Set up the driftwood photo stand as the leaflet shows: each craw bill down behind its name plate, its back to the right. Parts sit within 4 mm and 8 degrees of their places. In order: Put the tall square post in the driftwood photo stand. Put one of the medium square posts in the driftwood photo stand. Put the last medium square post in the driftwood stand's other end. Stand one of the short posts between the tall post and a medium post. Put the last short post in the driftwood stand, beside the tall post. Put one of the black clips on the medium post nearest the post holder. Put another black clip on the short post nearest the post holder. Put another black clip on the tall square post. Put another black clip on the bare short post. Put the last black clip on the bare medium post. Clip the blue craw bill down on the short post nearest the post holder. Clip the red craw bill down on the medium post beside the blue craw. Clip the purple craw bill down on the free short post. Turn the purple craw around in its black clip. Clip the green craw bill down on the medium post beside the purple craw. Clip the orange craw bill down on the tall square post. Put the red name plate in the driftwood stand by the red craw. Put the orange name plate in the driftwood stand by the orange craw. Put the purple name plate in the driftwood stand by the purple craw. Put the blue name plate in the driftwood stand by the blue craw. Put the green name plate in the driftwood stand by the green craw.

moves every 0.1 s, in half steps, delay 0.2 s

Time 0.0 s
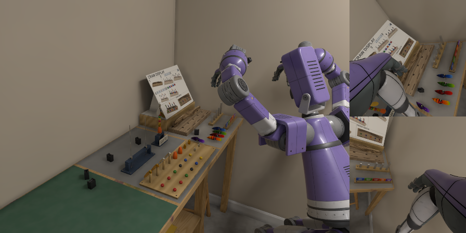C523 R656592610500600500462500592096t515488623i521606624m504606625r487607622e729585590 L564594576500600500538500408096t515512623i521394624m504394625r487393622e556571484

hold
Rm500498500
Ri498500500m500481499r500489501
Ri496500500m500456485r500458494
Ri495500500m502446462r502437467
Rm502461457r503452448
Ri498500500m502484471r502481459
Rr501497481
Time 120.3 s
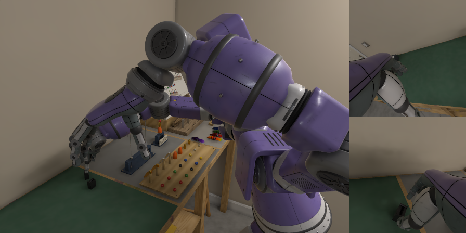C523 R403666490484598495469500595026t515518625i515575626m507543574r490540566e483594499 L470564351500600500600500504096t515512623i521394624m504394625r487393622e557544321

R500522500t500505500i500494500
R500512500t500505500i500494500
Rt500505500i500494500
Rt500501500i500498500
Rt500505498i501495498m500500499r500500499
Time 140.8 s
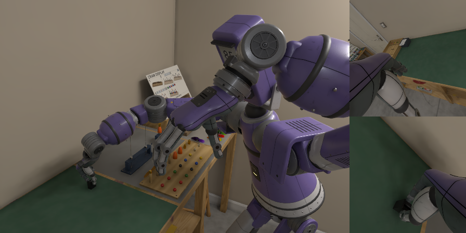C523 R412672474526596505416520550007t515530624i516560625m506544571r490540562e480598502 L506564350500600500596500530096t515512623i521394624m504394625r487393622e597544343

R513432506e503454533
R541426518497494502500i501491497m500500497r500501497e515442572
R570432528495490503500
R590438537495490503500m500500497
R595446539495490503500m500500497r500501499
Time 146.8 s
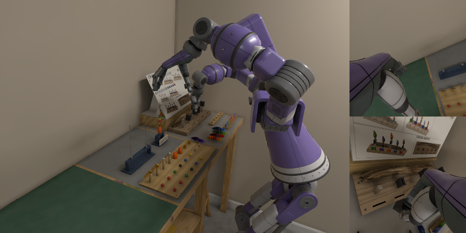C523 R531641613512597481489520597007t515531624i515561625m506545562r489543556e594583638 L498564464500600500598500478096t515512623i521394624m504394625r487393622e574543412

R449528516499556491500
R455524515500548493500
R465520512500540496500
R476514507499528498500
R484508505500518500500
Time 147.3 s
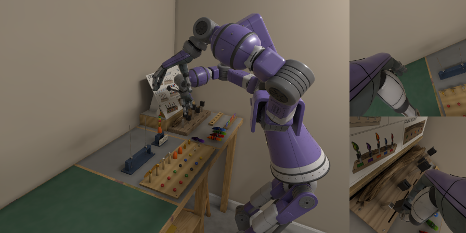C523 R518648617507596474541521589007t515531624i515561625m506545562r489543556e574584629 L498564464500600500598500478096t515512623i521394624m504394625r487393622e574543412

R493504504500508500500
R497500502
hold
hold
hold
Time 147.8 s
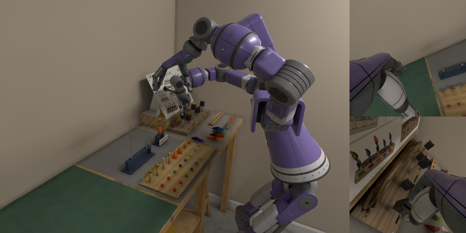C523 R515650618505596473549521585007t515531624i515561625m506545562r489543556e572585628 L498564464500600500598500478096t515512623i521394624m504394625r487393622e574543412

hold
hold
R499500498
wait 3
R502502499503500498500
R502504496510500497500
R502508496511500496500
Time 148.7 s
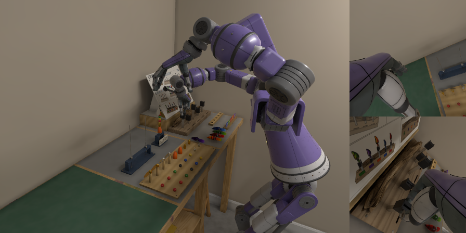C523 R515649618505596473549521585007t515531624i515561625m506545562r489543556e572585628 L498564464500600500598500478096t515512623i521394624m504394625r487393622e574543412

R499510498
R500512500
R500512500
R501512502
R501512502e500500500
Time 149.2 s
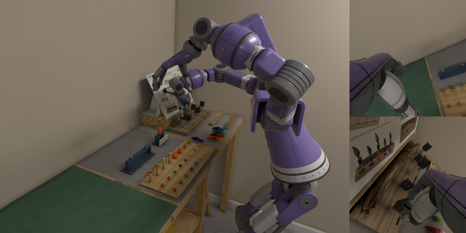C523 R516651617508597479549515586007t515531624i515561625m506545562r489543556e570586626 L498564464500600500598500478096t515512623i521394624m504394625r487393622e574543412

R501508502e500498500
Re500498500
R500500500
hold
hold
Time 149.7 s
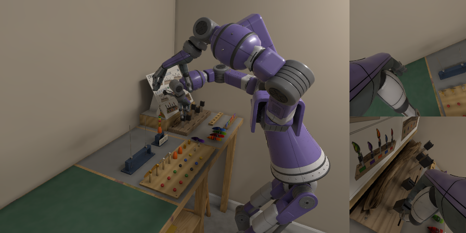C523 R516654618508597479549515586007t515531624i515561625m506545562r489543556e570586626 L498564464500600500598500478096t515512623i521394624m504394625r487393622e574544412

Rt501504499i501496499
Rt501500500i500499500
Rt500499500i500501500
Rt500498500i500501500
Rt500498500i500502500
Rt500497500i500503500
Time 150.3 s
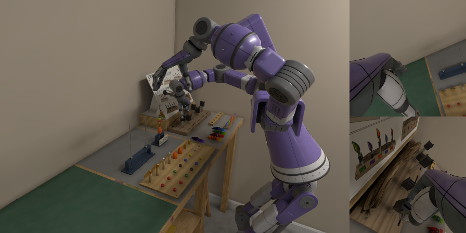C523 R516654618507597479549515586010t516529624i515562626m506545562r489543556e570586627 L498564464500600500598500478096t515512623i521394624m504394625r487393622e574544412

Rt499492500i499509500m500499504r500499504
Rt499494500r500499505
Ri500506500m500499507r501499505
Rm500500506r501499505
Rm500500506r500499505
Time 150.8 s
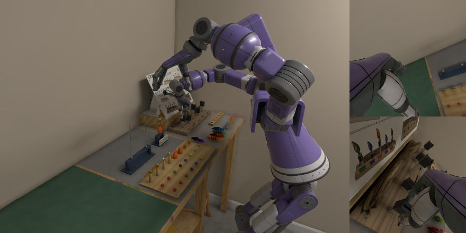C523 R516654618507597479549515586020t515522624i515570626m506544566r489542559e570586627 L498564464500600500598500478096t515512623i521394624m504394625r487393622e574544412

Rm500499504r500499504
R500494500m500500502
R500480500m500500501
R500468500e502480499
R500462500e500466496
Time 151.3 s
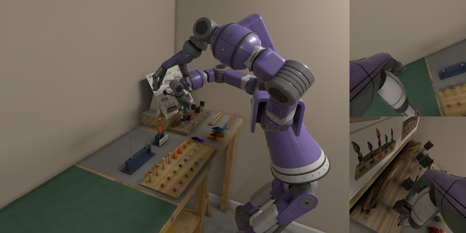C523 R516653618508597479549515586022t515521624i515573626m507544574r490540566e570586627 L498564464500600500598500478096t515512623i521394624m504394625r487393622e574544412

R499470498e500472496
Re501484497
R500496500
hold
hold
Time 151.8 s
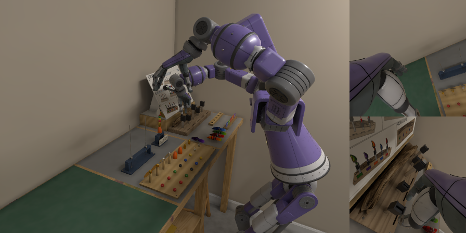C523 R516646618507597479549515586022t515521624i515573626m507544574r490540566e570581626 L498564464500600500598500478096t515512623i521394624m504394625r487393622e574543412

Rt500499500i500502500m500500501
Rt500492502i501510502m499501510
Rt500481502i504521501m498514535
Rt500473499i504523499m498542546
Rt500476497i506519498m500554537
Ri505513497m502545514
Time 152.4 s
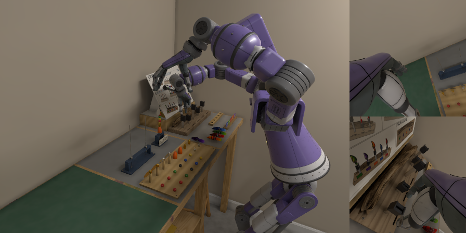C523 R516646618507597479549515586047t515507626i518589627m505550601r490540566e570580626 L498564464500600500598500478096t515512623i521394624m504394625r487393622e574543412

Rm502525501
Rm501510499
hold
hold
hold
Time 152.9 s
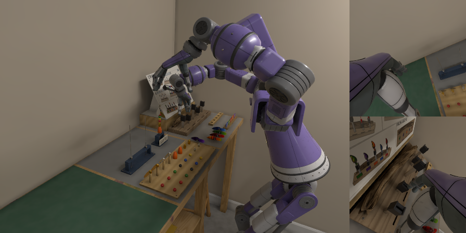C523 R516646618507597479549515586096t515488623i523606624m506606625r490540566e570580626 L498564464500600500598500478096t515512623i521394624m504394625r487393622e574543412

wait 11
R517502501501500495500t500508501i500491501m500496500
R537504504501498490500t500514501i500485501m500490500
R560506506501498483500t500515501i500485501m500488500e525490515
R575506509503498477500t500512500i500487500m500488500e528486516
R591508509503498473500t500512500i500487500m500488500e533496520
R601512510503498470500t500506500i500495500m500488500e540506525
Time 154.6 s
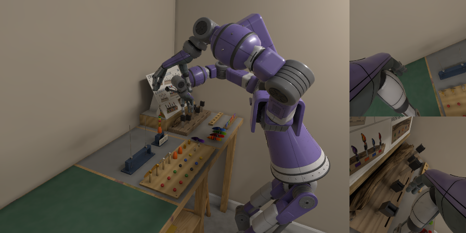C523 R525647619516597480549510587074t515503624i523590625m506595625r490540566e574579629 L498564464500600500598500478096t515512623i521394624m504394625r487393622e574543412

R607516511503498470500t500505500i500495500m500489500e543510526
R607520511504498467500t500504500m500495500e538508521
R604522510504498467500m500497500e531498517
R601524510502498468500t500501500m500498500e526494512
R582526509502498476500t501505499i500496499m500495499r500500498e517500509
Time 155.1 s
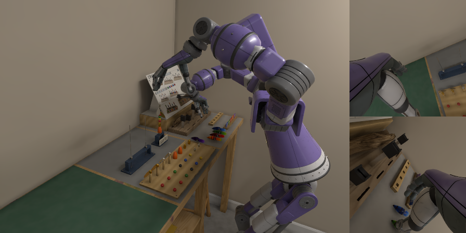C523 R553651621541590484548494588051t515514624i523579625m506580625r490540566e585580634 L498564464500600500598500478096t515512623i521394624m504394625r487393622e574544412

R565528508501498478500t500501500i500499500m500499500r500500501
R543528505502498485500i500501500m500501500r500500501
R522522501501500490500
R507512500501500495500
hold
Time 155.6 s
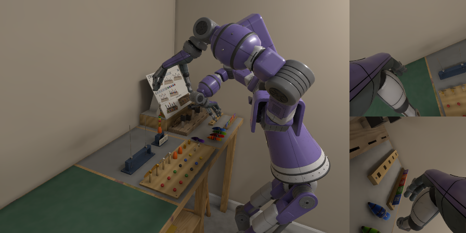C523 R571657623558581486544483588047t515515624i523577625m506578625r490540566e587582636 L498564464500600500598500478096t515512623i521394624m504394625r487393622e574543412

hold
hold
R500516500t500505500i500495500m500495500
R500532500
R500544500t500505500m500495500
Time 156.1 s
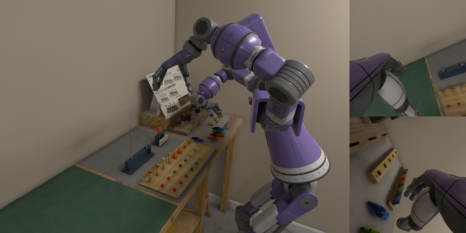C523 R571659623559580486544482588046t515516624i523577625m506577625r490540566e586583635 L498564464500600500598500478096t515512623i521394624m504394625r487393622e574543412

R497548499t500504500i500496500m500495500
R500548500t500504500i500496500m500495500
R500542500t500504500i500496500m500495500
R500534500t500504500i500496500m500495500
R500524500t500505500i500496500m500495500
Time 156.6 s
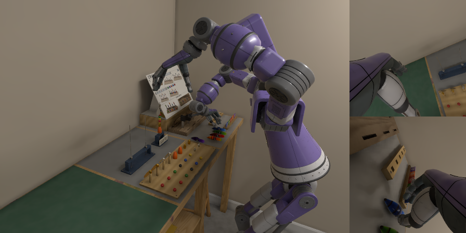C523 R571670623559579486544482588032t515523624i523570625m506569625r490540566e583588634 L498564464500600500598500478096t515512623i521394624m504394625r487393622e574543412

R500514500t500505500i500496500m500495500
Rt500505500i500496500m500495500
Rt500505500i500496500m500495500
Rt500499500i500496501m500501500
Rt500503499i501500500m500498499
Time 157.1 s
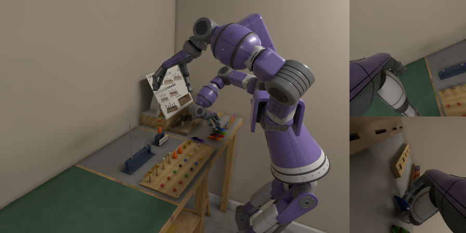C523 R571674623559580486544482588019t515529625i523564625m506562626r490540566e581591633 L498564464500600500598500478096t515512623i521394624m504394625r487393622e574543412

R500498500t500508498i500499499m500496498r500500499
R500486500t501512497i499497498m500494498r500500497
R500472500498498504500t501513496i499495498m500493497
R496462505490488511500r500500497
R492458507483476519500t500511497r500500497
